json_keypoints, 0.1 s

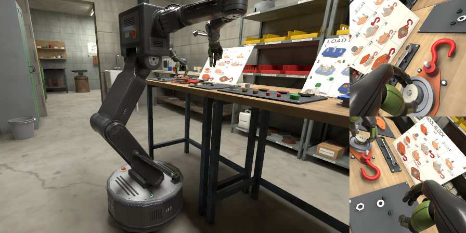R 354 -229 997, 0 1 -100, 89 45 0, 28, tips 15 25 124, 24 68 125, 6 68 125, -10 40 66, -21 39 60. L 404 109 920, -2 2 -100, -80 60 3, 37, tips 15 -20 124, 24 -71 125, 6 -72 125, -10 -43 56, -22 -42 51. Base. Camera -593 -1010 996, 62 74 -26, 77 -64 1
{"right": {"points": [353.6, -230.2, 1117.0, 332.2, -239.9, 996.9, 374.9, -218.1, 997.1], "thumb": [15.3, 25.1, 124.0], "index": [23.9, 68.1, 125.4], "middle": [6.3, 68.0, 125.3], "ring": [-10.0, 40.1, 65.7], "little": [-21.1, 39.4, 59.7]}, "left": {"points": [406.0, 106.4, 1040.3, 381.5, 126.6, 921.2, 426.8, 92.2, 919.6], "thumb": [15.4, -19.6, 124.3], "index": [24.1, -70.9, 125.4], "middle": [6.2, -71.9, 125.3], "ring": [-9.9, -43.1, 56.0], "little": [-21.8, -41.8, 50.6]}, "base": [0.0, 0.0, 0.000]}

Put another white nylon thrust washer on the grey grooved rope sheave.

{"right": {"points": [353.5, -230.2, 1117.0, 332.0, -240.2, 996.9, 374.9, -218.2, 997.1], "thumb": [15.2, 25.2, 124.0], "index": [23.9, 68.5, 125.4], "little": [-21.5, 39.4, 59.1]}, "left": {"points": [406.3, 106.9, 1034.4, 387.7, 122.5, 915.0, 421.3, 97.1, 913.9], "thumb": [16.2, -31.4, 122.3], "index": [23.0, -65.5, 124.3], "middle": [6.1, -66.6, 124.0], "ring": [-10.1, -42.5, 55.7], "little": [-21.4, -41.8, 50.6]}, "base": [-0.1, 0.1, 0.000]}
